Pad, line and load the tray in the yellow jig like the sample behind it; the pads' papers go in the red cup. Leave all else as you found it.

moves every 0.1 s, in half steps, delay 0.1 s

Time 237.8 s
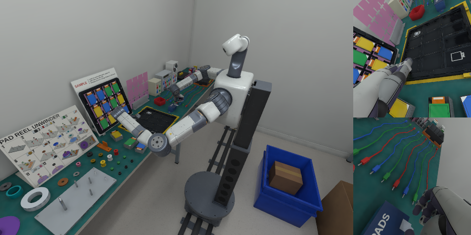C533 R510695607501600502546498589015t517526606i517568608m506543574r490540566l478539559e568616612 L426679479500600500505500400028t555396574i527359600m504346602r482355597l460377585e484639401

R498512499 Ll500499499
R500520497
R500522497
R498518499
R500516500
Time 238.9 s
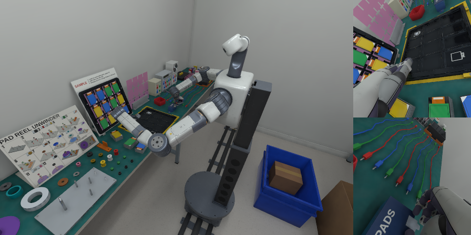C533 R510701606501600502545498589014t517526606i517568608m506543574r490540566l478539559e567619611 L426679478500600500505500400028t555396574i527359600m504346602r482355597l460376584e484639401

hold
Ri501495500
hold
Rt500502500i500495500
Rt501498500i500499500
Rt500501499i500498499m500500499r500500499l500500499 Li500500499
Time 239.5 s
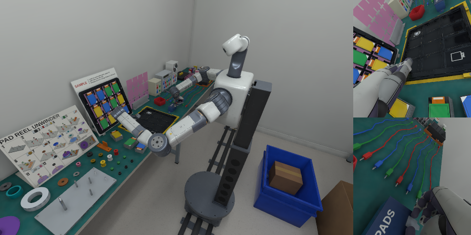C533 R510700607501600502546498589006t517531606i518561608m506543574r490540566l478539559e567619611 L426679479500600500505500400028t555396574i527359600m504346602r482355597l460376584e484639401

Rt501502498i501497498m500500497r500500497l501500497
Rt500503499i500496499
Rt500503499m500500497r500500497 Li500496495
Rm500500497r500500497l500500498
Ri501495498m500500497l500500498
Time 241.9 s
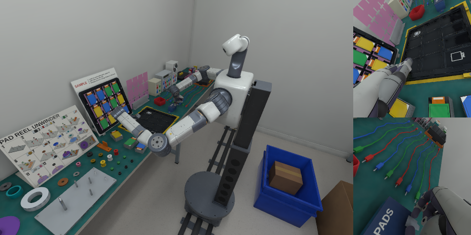C533 R509697604501600502542498591007t518531607i518561608m506545565r490543557l478541552e566617611 L426679479500600500505500400028t555396574i526359601m504346602r482355597l460376584e484639401

R457490418500460500500e454494475
R456494415500460500500
R456498412500458500500
R456500412500458500500
R456500412500458500500
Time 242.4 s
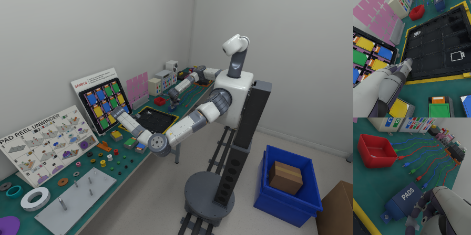C533 R498695583500600502509498600007t518531607i518561608m506545565r490543557l478541552e554617604 L426679478500600500505500400028t555396574i526359601m504346602r482355597l460376584e484639401

R455502414500458500500e453500462
R456506415500458500500e453498460
R455510414499458502500e452498457
R456512415499458502500
R455514414500458500500
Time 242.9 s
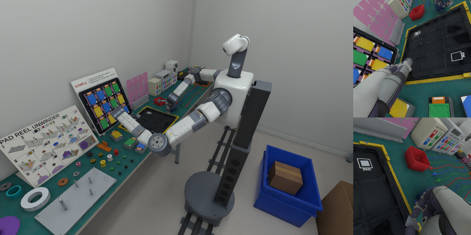C533 R488696565500600502478498598007t518531607i518561608m506545565r490543557l478541552e545617596 L426679478500600500505500400028t555396574i526359600m504346602r482355597l460376584e484639401

R456516415500458500500
R456516412500458500500e460508447
R456516415499458502500e463504450
R456516412499458502500e466504449
R456516415500458500500e470508450
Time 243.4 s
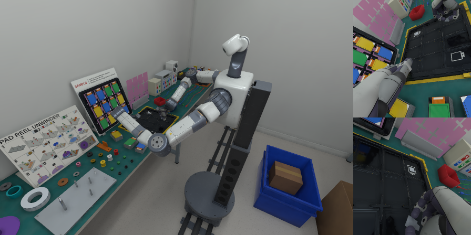C533 R478700544499600502446498584007t518531607i518561608m506545565r490543557l478541552e535619584 L426679479500600500505500400028t555396574i526359600m504346602r482355597l460376584e484639401

R456516415500458500500e471506448
R457516418500460500500e474508448
R460516423499464502500e477508450
R466516432499468502500
R473518442499472502500
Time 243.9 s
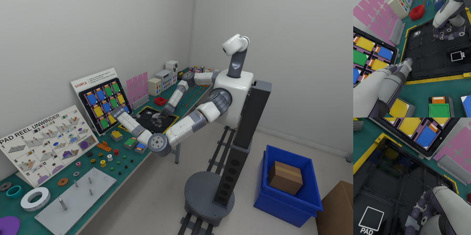C533 R467703524499600502422498562007t518531607i518561608m506545565r490543557l478541552e528620572 L426679478500600500505500400028t555396574i526359600m504346602r482355597l460376584e484639401

R476518452500476500500e498532473
R480518460500480500500e506544479
R486516472500486500500e508538486
R492508487499494502500
hold
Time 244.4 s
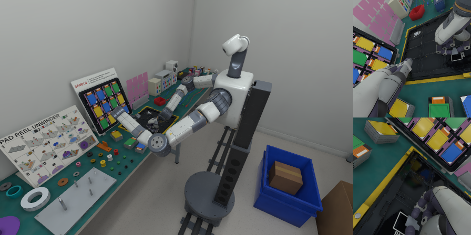C533 R462708513499600502411498545007t518531607i518561608m506545565r490543557l478541552e528628565 L426679479500600500505500400028t555396574i526359600m504346602r482355597l460376584e484639401

hold
hold
R500506500500498500500
R498514499500494500500e506520499
R500518497e512528501
R500516500500496500500e512528501
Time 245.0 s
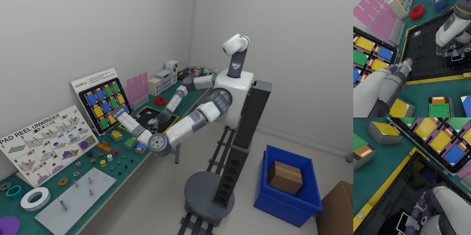C533 R461710512498600501410498544007t518531607i518561608m506545565r490543557l478541552e529631565 L426679478500600500505500400028t555396574i526359600m504346602r482355597l460376584e484639401

R502514501e510524500
R500512500e510522500
R501508498
hold
R500504500
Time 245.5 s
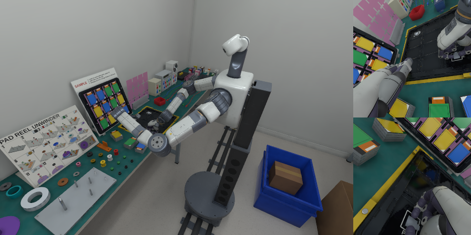C533 R462712512498600501410498543007t518531606i518561608m506545565r490543557l478541552e531634565 L426679478500600500505500400028t555396574i526359600m504346602r482355597l460376584e484639401

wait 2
Rt500501499i501498499
Rt500500501i500499500e506510499
R500502500t500498500i500502500
Rt500496501i499503500
hold
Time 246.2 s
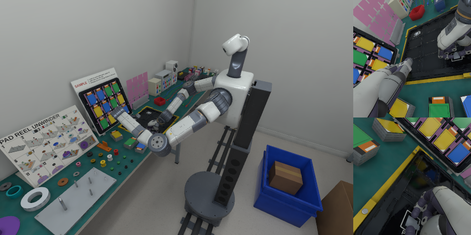C533 R462712512498600501410498543008t518531606i518562608m506545565r490543557l478541552e531635565 L426679478500600500505500400028t555396574i526359600m504346602r482355597l460376584e484639401

Rt500498500
Rt500498500i500502500e503508500
hold
R502496501500502500500e506512502
R502488504500506500500i500501501
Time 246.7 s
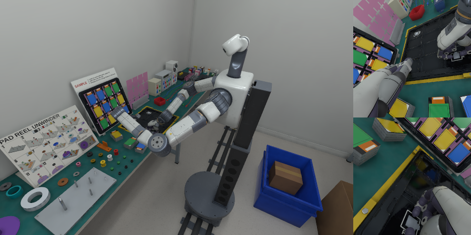C533 R462712512498600501410498543012t518528606i518565607m506545565r490543557l478541552e532636565 L426679479500600500505500400028t555396574i526359600m504346602r482355597l460376584e484639401

R502486504500506500500t500501500m500499502r500499502l500499501 Li500500499
Rm500499505r500500503l500500503
R500498500500502500500m500499507r500500504l500499504
Rm500500506r500500504l500499502 Li501496495
Rm500500505r500500503l501498504
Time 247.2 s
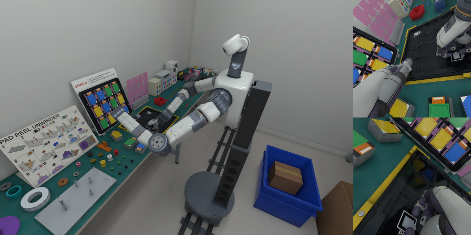C533 R462710513498600501411498546011t518529606i518565608m506544571r490542561l478540555e532637566 L426679479500600500505500400027t555396574i526361602m504346602r482355597l460376584e484639401

Rt499505500i500494499r500498505l501499504
hold
Rt500504500 Li500497496
Ri500495500
Rt500501500i500495500
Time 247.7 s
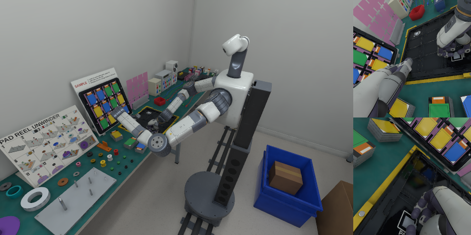C533 R462710513498600501411498546004t517533606i518560607m506544574r490540566l479539559e532637566 L426679479500600500505500400028t555396574i526360601m504346602r482355597l460376584e484639401

Rt500502500
Rt500503500i500498500
Rt500503500
Rt500501500
Rt500500499i500497499m500500499r500500499
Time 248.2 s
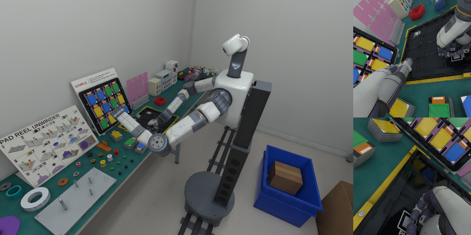C533 R462710513498600501411498546000t517536606i519555608m506544573r490540566l479539559e532637566 L426679479500600500505500400028t555396574i526359601m504346602r482355597l460376584e484639401

Rt500502500i500499500m500500501r501500500
R500500500500498500500t500501499i500498499m500500499r500500499
Rt500502500i500501500m500500501r500500501
R500500500500498500500
hold
R500504500t500500501
R500508500
R500514500
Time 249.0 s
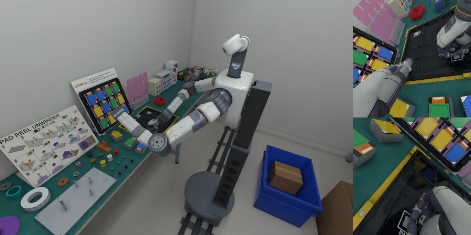C533 R462710513498600501411498545000t518538606i519556608m506543574r490540566l479539559e532637566 L426679479500600500505500400028t555396574i526359601m504346602r482355597l460376584e484639401

R500514500
R500516500
R500518500
hold
Rt501500500r500500499
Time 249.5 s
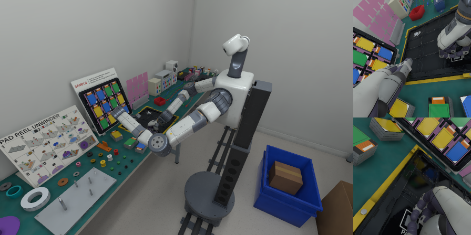C533 R462712513498600501411497545000t517538605i519556607m506544574r490540566l479539559e533638565 L426679478500600500505500400028t555396574i526359601m504346602r482355597l460376584e484639401

R502516501t501503499i500498500m500500497r500500497l500500498
hold
Ri500498500m500500497r500500497l501500497
Rt500500501m500500497r500500497
Rm500500497r500500497l501501498
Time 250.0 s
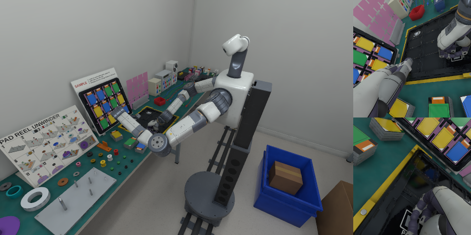C533 R462712513497600501411497545000t518541604i519554605m506544571r490540563l479539557e533638565 L426679478500600500505500400028t555396574i526359601m504346602r482355597l460376584e484639401

R503506500i500500501m500500498l500500499
R503494500t500497502i499503502m500500501r500500501l500500501
R504488505t500494502i499505502m500500502r500501504l500499504
R506488515t500493502i499506502m500501504r500500504
R512494521m500500502r500500502l500500502
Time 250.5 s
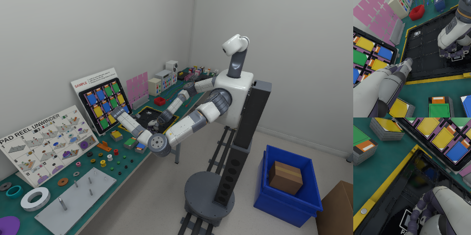C533 R462711513498600501411498545000t518539605i519556607m507544570r490540563l479539557e533638566 L426679479500600500505500400028t555396574i526359601m504346602r482355597l460376584e484639401

R512500521m500500502r500500502l500500501
R508504516m500500502
R503506510
R502506501m500500501
R500504497
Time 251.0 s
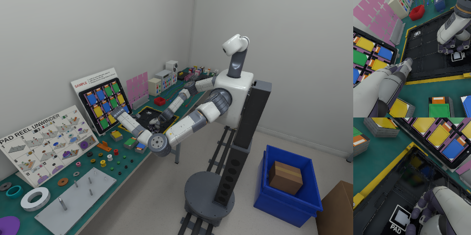C533 R464711517498600501411498545003t518534606i518560608m507544574r490540566l479539559e535638570 L426679479500600500505500400028t555396574i526359600m504346602r482355597l460376584e484639401

R498502496
R496500495
R498502496e495494496
hold
R498504499
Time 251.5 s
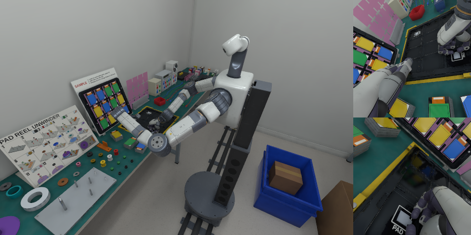C533 R464712516498600501411498545003t518534606i518560608m507544574r490540566l479539559e534638569 L426679479500600500505500400028t555396574i526359600m504346602r482355597l460376584e484639401

hold
R500502500
Rt500500501
hold
hold
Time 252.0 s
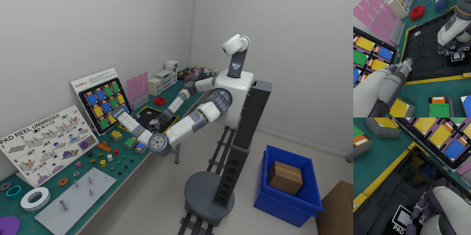C533 R464712516498600501410498545003t518534606i518560608m507544574r490540566l479539559e534637569 L426679479500600500505500400028t555396574i526359600m504346602r482355597l460376584e484639401

hold
hold
Rt499504501i500495500
Rt500504500
Ri501495500
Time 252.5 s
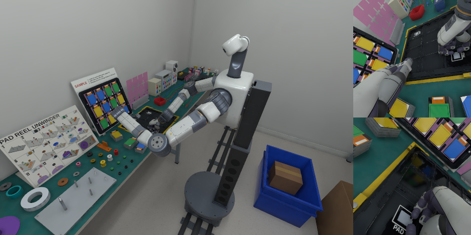C533 R464712516498600501411498545002t518535606i518560608m507544574r490540566l479539559e534637569 L426679478500600500505500400028t555396574i526359600m504346602r482355597l460376584e484639401

hold
Rt500497500
Rt500499499i500497498m500500498r500500497l500500498
Rt500501499i500496498m500500497l501500497
Rm500500497
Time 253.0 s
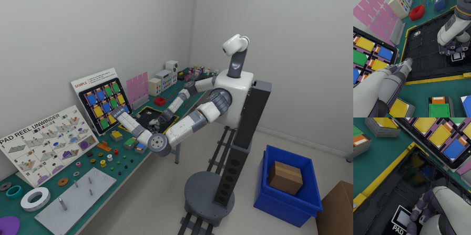C533 R464712516498600501411498545000t518537605i519555607m507544573r490540565l479539559e534638569 L426679479500600500505500400028t555396574i526359600m504346602r482355597l460376584e484639401

Rm500500497r500500497l501501497
Rm500500497
Rt500501500m500500497r500500497l500500498
Rm500500497r500500497l500500498
Rm500500497l500501498
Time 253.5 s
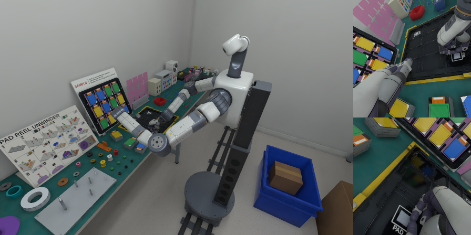C533 R464712516498600501411498545000t518539605i519553607m507544569r490540561l479540555e534638569 L426679479500600500505500400028t555396574i526359600m504346602r482355597l460376584e484639401

Rt500501500r499501498
Ri500497499l500501499
Rr499501499
Rr500501499
R501498498r500501500
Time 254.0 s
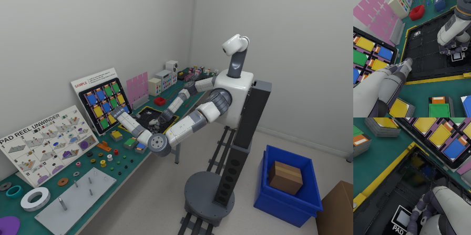C533 R464712516498600501411498545000t518540605i519553607m507544566r490541558l478541553e534637569 L426679479500600500505500400028t555396574i526359600m504346602r482355597l460376584e484639401

R501496498
R500492497l500500501
R498488499m500500501
R499484502r500500501
R501484506i500498500 Li500500499
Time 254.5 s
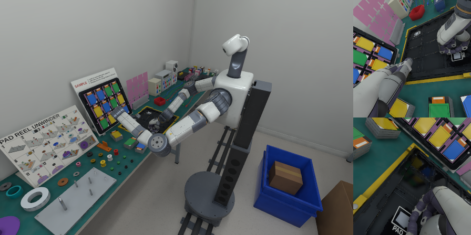C533 R464710516498600501410498544000t518539605i519552607m507544566r490542559l478541553e534637569 L426679478500600500505500400028t555396574i526359600m504346602r482355597l460376584e484639401

hold
R500496503500498500500t500501500
Rt500502500 Li501496495
Rm500500501l501499501
hold
R500500500500492500500t500499500i500501499m499500502r500500501
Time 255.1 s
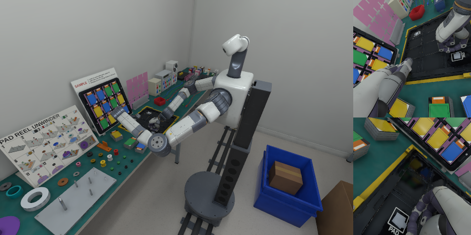C533 R464709516498600501410498544000t518540606i519552608m507544567r490542559l478541554e534636570 L426679478500600500505500400028t555396574i527360601m504346602r482355597l460376584e484639401

R500498497500480500500t500492501i499510501r500499503l500500502 Li500497496
R498496496500464500500t499486502i498518500m500500502r500498504l500500503
R498496496500452500500t499485501i498518500m500500502r500498504l500500503
R496496495500444500500m500500502r500499503e506472535
R499496494500442500500t500494500m500500505r500500502l500500502
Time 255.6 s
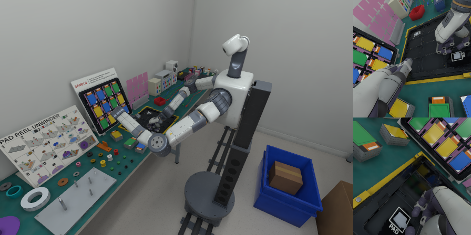C533 R463708516498600501403498525013t517528607i517567608m506544569r490540563l478540557e535634574 L426679478500600500505500400028t555396574i526360601m504346602r482355597l460376584e484639401

R498496493500442500500t500498499
R499498494500442500500r500501501e499468522
R498500493498440499500l500499501
R498502496498442499500
R498504496498442499500
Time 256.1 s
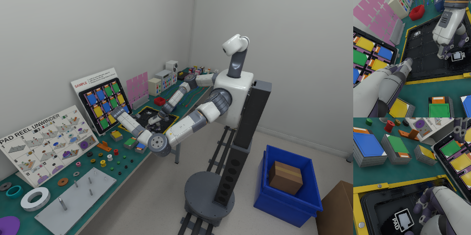C533 R463708514498600500403498477020t517523606i517572607m506544574r490540566l478540559e535626580 L426679478500600500505500400028t555396574i526360601m504346602r482355597l460376584e484639401

R498504496500442500500l501500500e482456494
R498502496500444500500e484464491
R497502498500450500500e492486491
R497502498499454502500e504518498
R498504496500452500500
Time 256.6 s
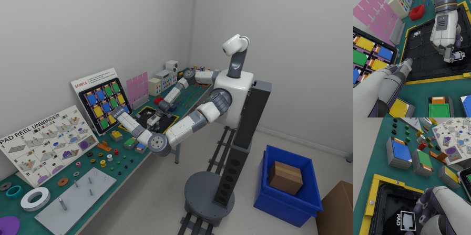C533 R462708513499600499425499434020t517523606i517572607m506544574r490540566l479539559e532619579 L426679478500600500505500400028t555396574i526359601m504346602r482355597l460376584e484639401

R501504496500452500500
R501502496498458499500
R502502497497468500500
hold
hold
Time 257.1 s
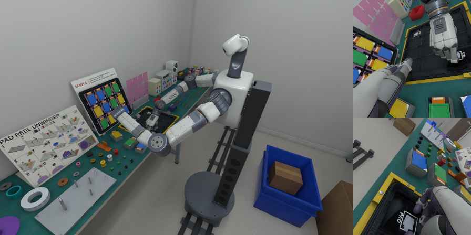C533 R462709512499600498450498413020t517523606i517572607m506544574r490540566l479539559e535629578 L426679479500600500505500400028t555396574i526359601m504346602r482355597l460376584e484639401

hold
R500502500
R498506499
R500512500
R500512500
R500510500
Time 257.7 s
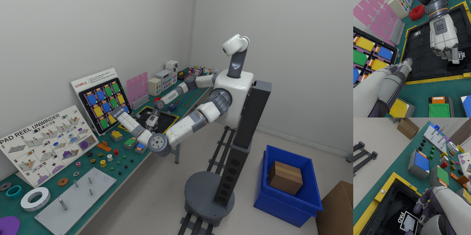C533 R462710512499600498451497413020t517523606i517572607m506544574r490540566l479539559e535630577 L426679478500600500505500400028t555396574i526359601m504346602r482355597l460376584e484639401

R500508500
R500508500
hold
hold
Rt500499501
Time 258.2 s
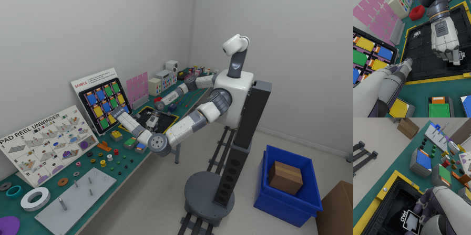C533 R462712512499600498451497413020t517523606i517571607m506544574r490540566l479539559e535631577 L426679478500600500505500400028t555396574i526359601m504346602r482355597l460376584e484639401

hold
Ri499500501
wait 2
Rt500501500i500499500
Rt500504499i500496498m500500498r500500498l500500498
Rt500505499i501495498m500500497r500500497
Rt501505499m500500497r500500497l501500497
R500500500503500500500i500497500m500500497r500500497
Rt500498501i499503502m500500503r500500502l500500502
R498500499r500500502l500500502
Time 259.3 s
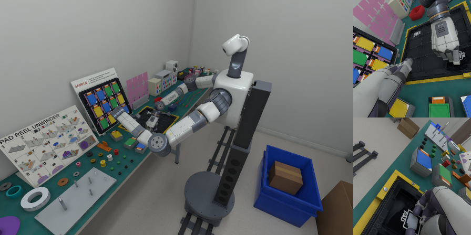C533 R462712512499600498451498413012t517528605i518566606m506544571r490540563l479539557e535631576 L426679479500600500505500400028t555396574i526359600m504346602r482355597l460376584e484639401

hold
Ri500502500r500500502l500500501
R500500500t500502500i500498500
Rt501505500i501495500
hold
Ri500495500
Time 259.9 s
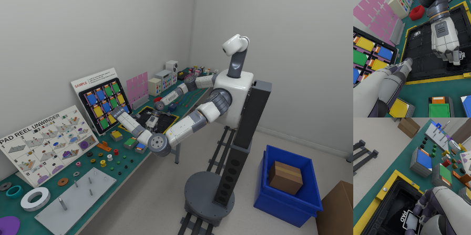C533 R462712512499600499451499413013t517527606i517567608m506544574r490540566l479539559e534631576 L426679479500600500505500400028t555396574i526359600m504346602r482355597l460376584e484639401

Rt500499500i500499500
Ri500499499m500500498r500500498l500500499
Rm500500497r500500497l500500498
Rt500502499i500498499m500500497l500500497
Rm500500497r500500497
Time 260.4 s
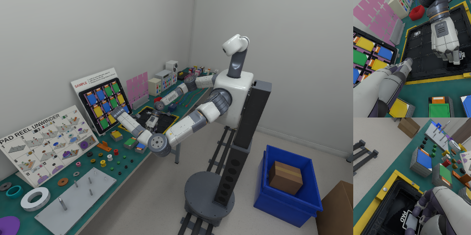C533 R462712512499600499451499413012t517527606i518564607m506544573r490540565l479539558e534631576 L426679479500600500505500400028t555396574i526359600m504346602r482355597l460376584e484639401

hold
hold
hold
R500500500
R500498500
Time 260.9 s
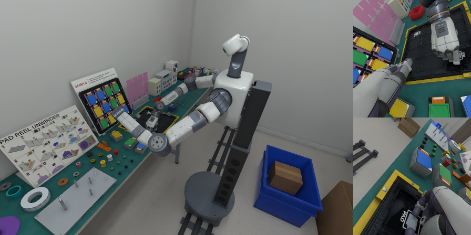C533 R462712512499600499451499413011t518528606i518565608m506544570r490540562l478539556e534631576 L426679479500600500505500400028t555396574i526359600m504346602r482355597l460376584e484639401

hold
R500496500
R500494500
R500492500
R500492500
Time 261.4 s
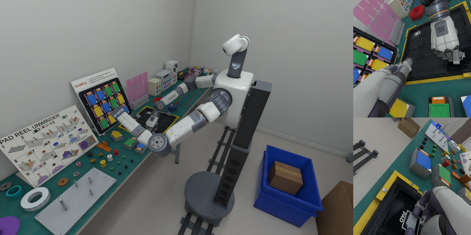C533 R462711512499600499451499413011t518528606i517565608m506544570r490540562l478539556e534630577 L426679479500600500505500400028t555396574i527359600m504346602r482355597l460376584e484639401

R500492500
R500492500
R500490500
hold
hold
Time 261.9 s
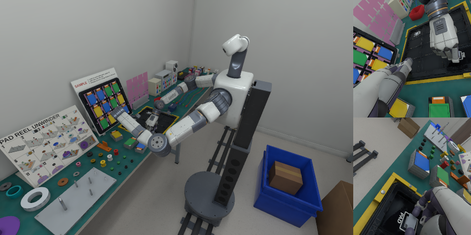C533 R462709512499600499451499413011t518528606i517565608m506544570r490540562l478539556e534629577 L426679479500600500505500400028t555396574i527359600m504346602r482355597l460376584e484639401

hold
R501486518500504500500
R502474541500510500500
R502468571500518500500 Li500500499
R504476591500522500500e533470560
R504482608500526500500e536470562
